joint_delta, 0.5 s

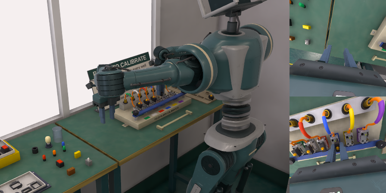R joints 69 23 -80 97 -110 94 -109, 438 -55 91, 1 0 -100, 1 -100 0, 14. L joints 110 78 -123 119 -93 76 -139, 365 358 126, 0 0 -100, 2 -100 0, 40. Torso joints 481. Base. Camera -692 1211 849, 64 -65 -42, -71 -70 0

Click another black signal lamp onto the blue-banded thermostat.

R490499492489490486493486 L499499500498501499499500
